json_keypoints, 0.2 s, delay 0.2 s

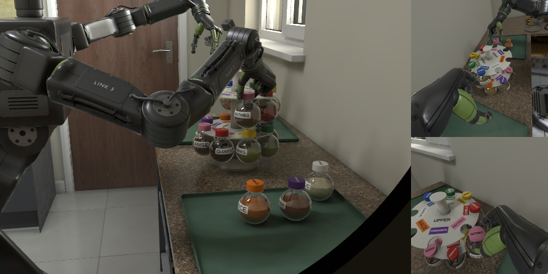R 578 -5 258, -18 54 -82, 95 32 0, 22, tips 15 20 125, 15 68 126, 7 45 63, -10 42 56, -22 42 51. L 513 379 340, -26 -22 -94, -64 77 0, 48, tips 15 -4 124, 15 -89 126, 7 -43 74, -10 -40 66, -22 -39 59. Base. Camera 264 -1141 489, 16 94 -29, 99 -17 0
{"right": {"points": [599.3, -68.8, 356.7, 557.9, -11.2, 257.7, 597.5, 2.1, 257.7], "thumb": [14.6, 19.7, 124.6], "index": [14.5, 68.1, 125.5], "middle": [6.9, 44.9, 62.9], "ring": [-10.4, 42.0, 56.1], "little": [-22.0, 41.7, 50.7]}, "left": {"points": [544.1, 404.8, 452.5, 491.4, 404.9, 339.6, 534.3, 352.8, 339.6], "thumb": [15.5, -3.7, 124.1], "index": [14.9, -89.1, 125.6], "middle": [6.6, -43.3, 74.2], "ring": [-9.9, -40.4, 65.8], "little": [-21.6, -39.3, 59.3]}, "base": [0.0, 0.0, 0.000]}

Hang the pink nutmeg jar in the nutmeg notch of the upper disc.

{"right": {"points": [601.4, -38.2, 356.6, 567.2, 21.8, 257.5, 592.4, 30.3, 257.5], "thumb": [16.2, 41.3, 119.7], "index": [17.8, 47.1, 119.4], "ring": [-10.6, 42.2, 56.0], "little": [-21.6, 41.7, 50.5]}, "left": {"points": [544.2, 405.0, 452.5, 491.4, 405.2, 339.6, 534.3, 353.1, 339.6], "thumb": [15.5, -3.0, 123.9], "index": [14.9, -89.6, 125.5], "middle": [6.7, -43.3, 73.6], "ring": [-9.9, -40.4, 65.5], "little": [-21.0, -39.4, 58.8]}, "base": [0.0, 0.1, 0.000]}
